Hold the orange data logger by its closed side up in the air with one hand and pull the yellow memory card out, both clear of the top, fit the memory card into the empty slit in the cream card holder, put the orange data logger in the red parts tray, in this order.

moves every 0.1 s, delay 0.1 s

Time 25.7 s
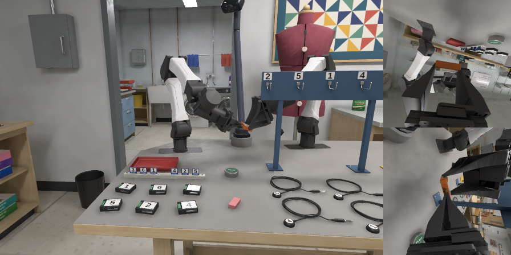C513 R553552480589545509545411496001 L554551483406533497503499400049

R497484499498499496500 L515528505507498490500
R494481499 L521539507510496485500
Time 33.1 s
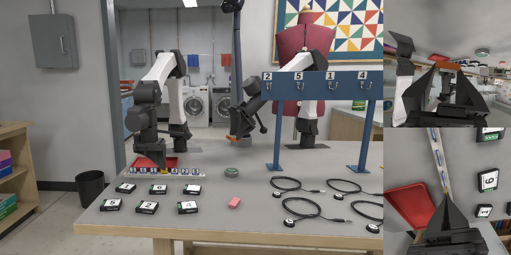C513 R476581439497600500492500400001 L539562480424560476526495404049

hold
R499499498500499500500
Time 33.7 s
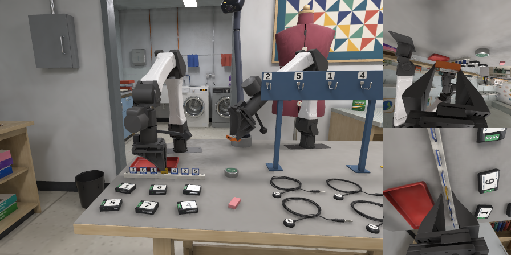C513 R476581439497600500493500400022 L539562480424560476526495404049

R500497498 L494498500
R500490499 L490500499
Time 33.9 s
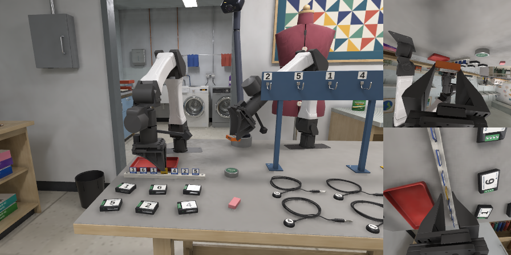C513 R476581439497600500493500400022 L539562480424560476526495404049

R499481500499501500513 L482501497500500500500
R493466500496503502500 L468503495
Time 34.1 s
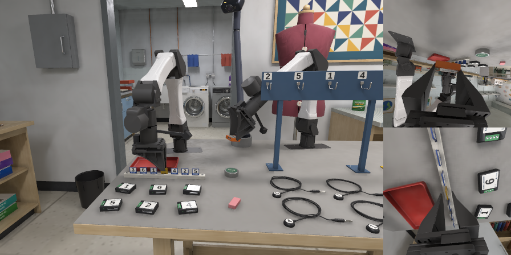C513 R476581439497600500493500400022 L539562479424560476526495404049

R484452499490506504525 L453504492500501502500
R473447499484509507500 L439504489
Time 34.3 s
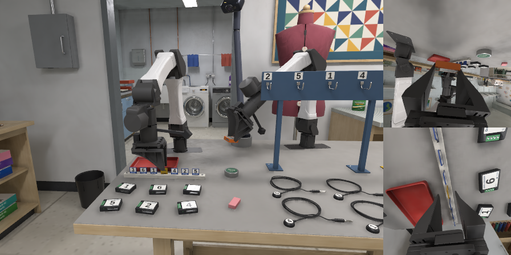C513 R476577439497600500492500400049 L535564478425561477525495403049

R463450500479513509513 L429504487499502504500
R458459502477514510500 L424503486
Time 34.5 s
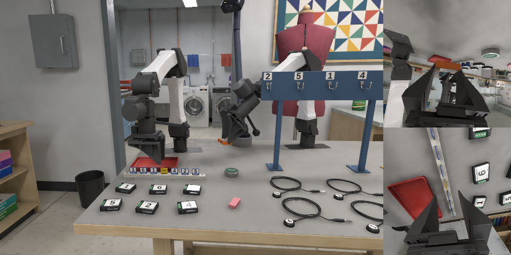C513 R473571439495600493489493401059 L529565477425562478525495403049

R456468503477515510513 L421502486499502505500
R456477503476514510500 L421503486499502505500
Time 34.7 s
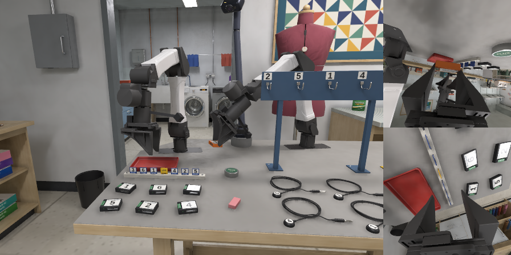C513 R467564439489598483482481404072 L519566475424561478523495403049

R456480502476514510500 L422507488
R456479498474513511500 L426519493502502500500
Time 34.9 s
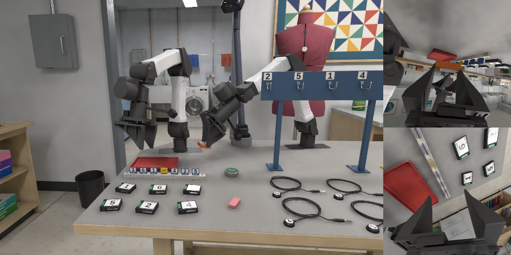C513 R459561441482595473473469409075 L504565471421557478522494403049

R456476495473512512500 L432531499504503495500
R456474494473511512500 L438538501
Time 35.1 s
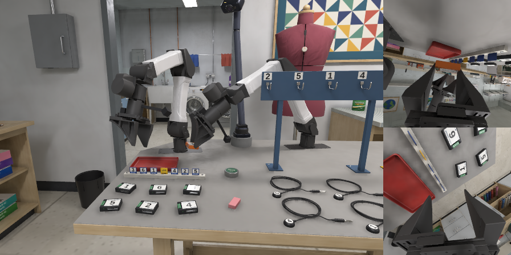C513 R453558442475590465468458415075 L493566469419555479521494402049

R458474494474511512500 L446540502505502493500
R465476494476509510500 L458535501504502495500
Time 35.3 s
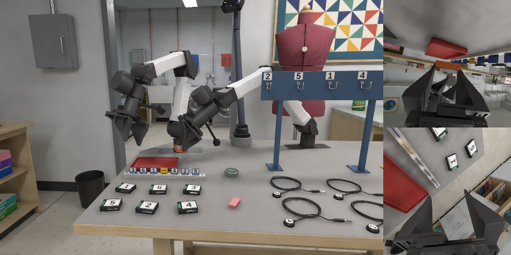C513 R447555442468585457465448422075 L483570468419556481520495402049

R474479493479507508500 L469527501503501497500
R484484493484504506500 L481519502
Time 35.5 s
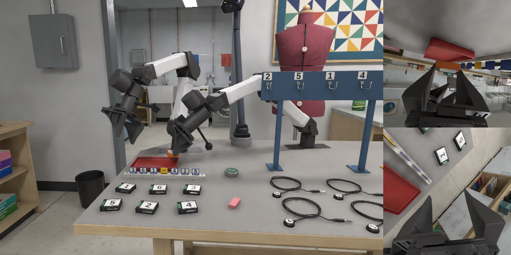C513 R442553442463579452465440428075 L477573467419556481519495402049

hold
hold
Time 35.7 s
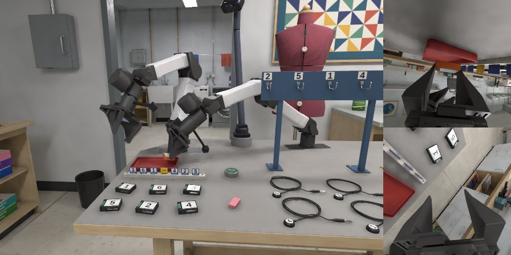C513 R441551441460576448465435432075 L475574466420557481519495402049

hold
hold
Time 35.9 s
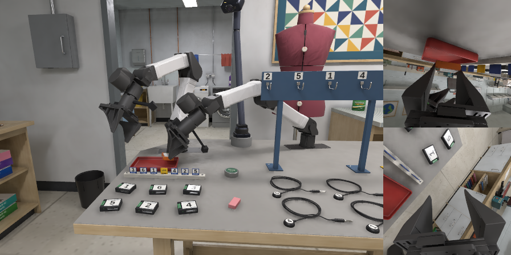C513 R440551440460574447466434433075 L475574466420557481519495402049

hold
L501517505501500495500
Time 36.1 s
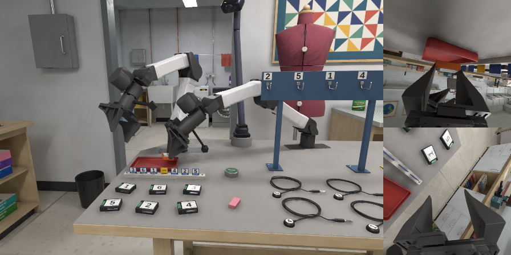C513 R440550440460574446466433433075 L475574466420557481519495402049

L503525504499501491500
R500499500497501499500 L502530504499501490500
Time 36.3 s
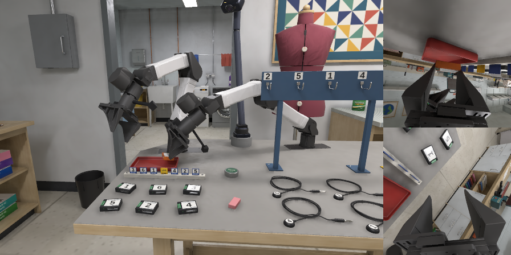C513 R440550440460574446466433434075 L475574466420558481519495402049

L502533504499501490500
L501532505
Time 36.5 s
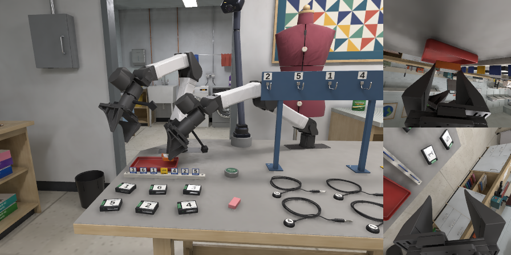C513 R440550440460574446466433434075 L474576466421559481519495402049

L501528504
hold
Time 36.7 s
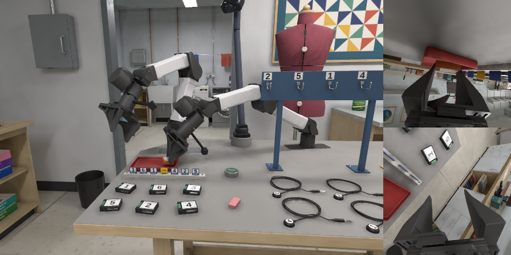C513 R440550440460574446466433434075 L475580466424562482519494402049

L499513503
hold
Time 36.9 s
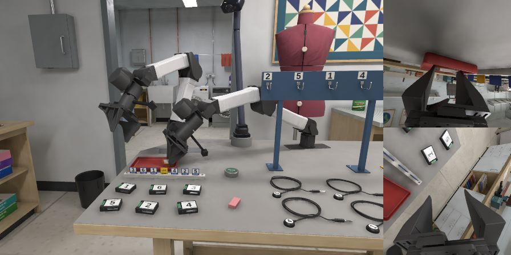C513 R440550440460574446466433434075 L475581466424563482519494402049

hold
hold
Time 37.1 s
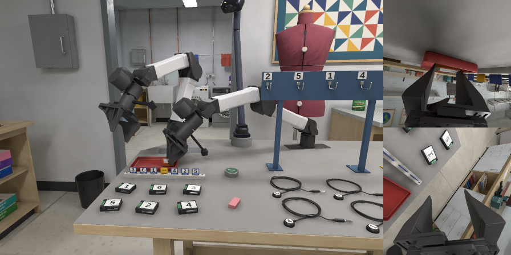C513 R440550440460574446466433434075 L474580466424563482519494402049

hold
L498502502498501500500
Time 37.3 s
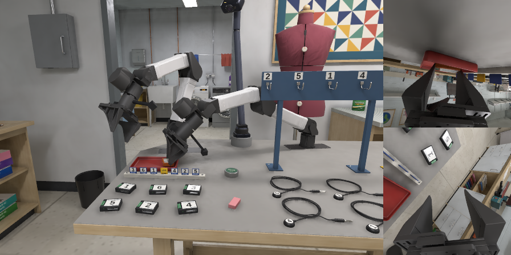C513 R440550440460574446466433434075 L475580466424563482519494402049

L496492501497501503500
L496490501
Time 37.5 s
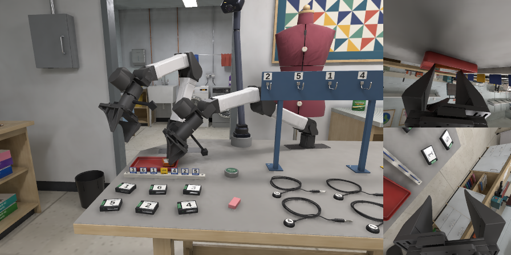C513 R440550440460574446466433434075 L475580466424563482519494402049

L496490501497501503516
L496489502
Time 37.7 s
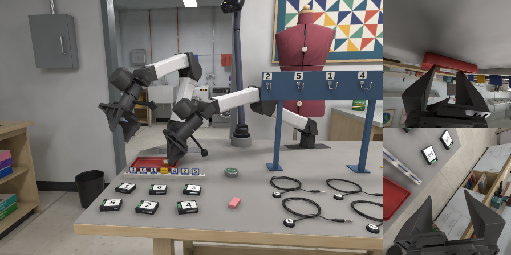C513 R440550440460574446466433434075 L474581466424562482519494402050

hold
hold
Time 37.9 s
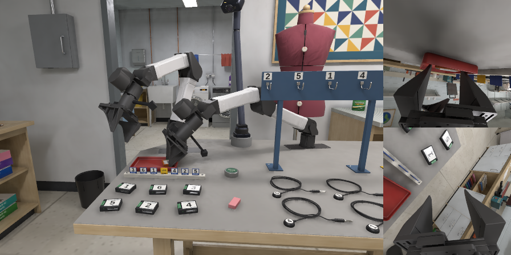C513 R440550440460574446466433434075 L474581466424562482519494402065

L498488502
L500482502
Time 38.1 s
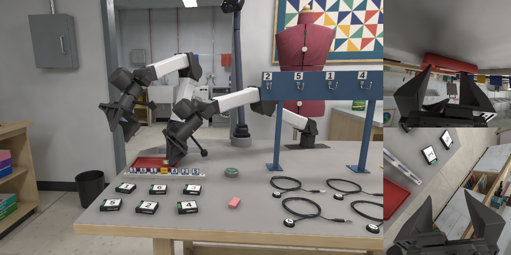C513 R440550440460574446466433434075 L474581466424562482519494402065

L505474502
L518463502498500499500
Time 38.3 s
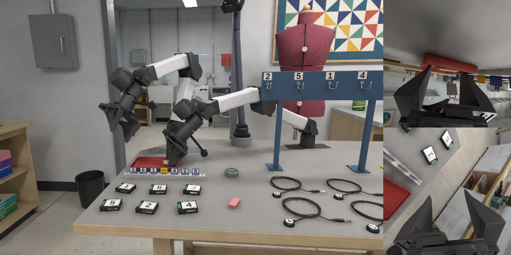C513 R440550440460574446466433434075 L474581466424562482519494402065

L533449501499499497510
L545437505499499497500
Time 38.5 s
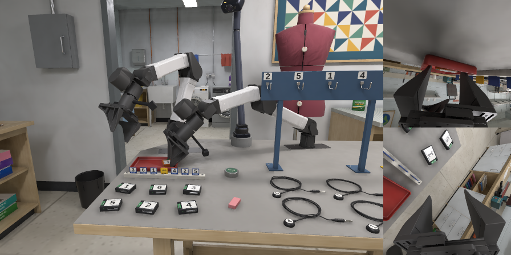C513 R440550440460574446466433434075 L477580467426564482519494402075

L555430509499499496500
L558431512499499497500
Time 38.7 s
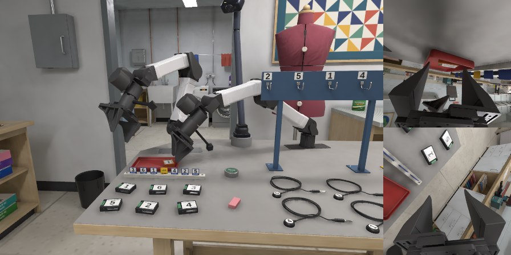C513 R440550440460574446466433434075 L482575468427566482519495402075

L556438512499499497500
L548454509
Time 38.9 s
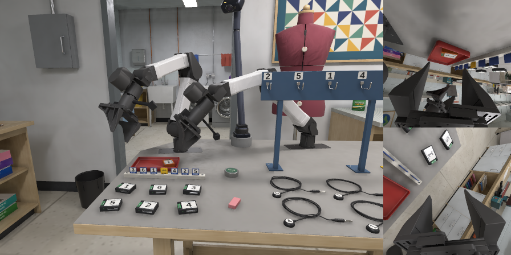C513 R440550440460574446466433434075 L491562471427566482519495402075

L538470506
hold
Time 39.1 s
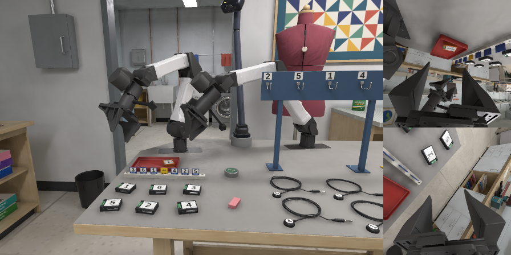C513 R440550440460574446466433434075 L496555473427566482519495402075

L518496500
hold
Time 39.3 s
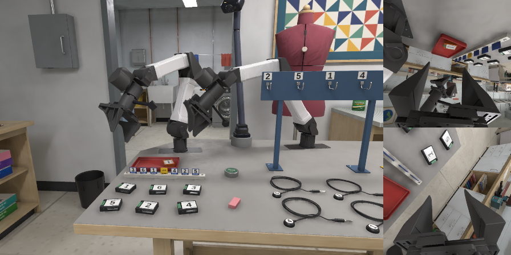C513 R440550440460574446466433434075 L497554473427566482519495402075

hold
hold
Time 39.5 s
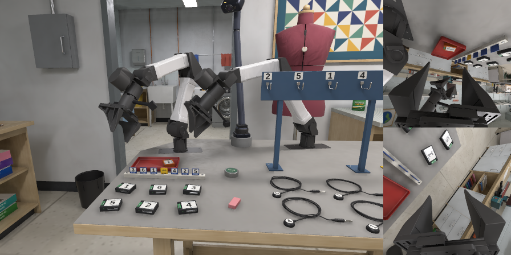C513 R440550440460574446466433434075 L498556473428568483519495402075

hold
hold
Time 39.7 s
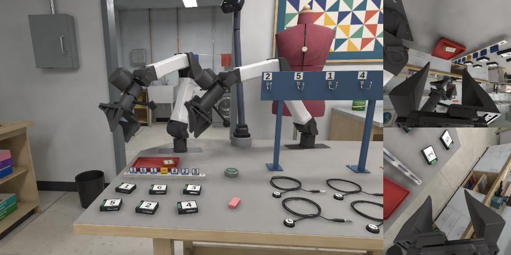C513 R440550440460574446466433434075 L498556473429568483519495402075

hold
hold
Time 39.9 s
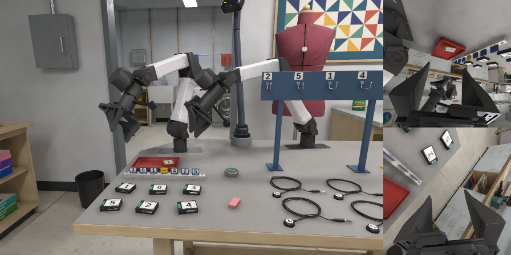C513 R440550440460574446466433434075 L498556473429568483519495402075

hold
hold
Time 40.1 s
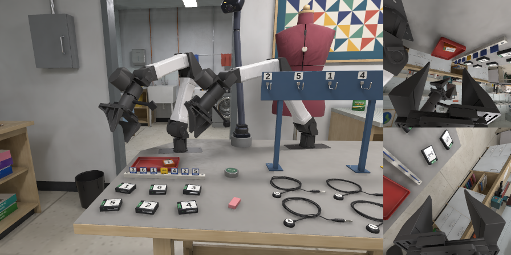C513 R440550440460574446466433434075 L498556473429568483519495402075

L508494497
hold
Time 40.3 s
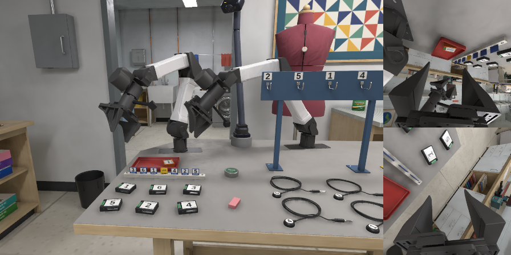C513 R440550440460574446466433434075 L498556473429568483519495402075

hold
hold
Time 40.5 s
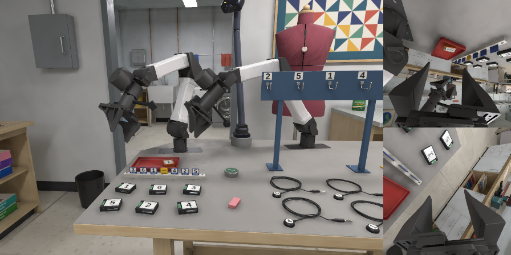C513 R440550440460574446466433434075 L499556473429568483519495402075

done
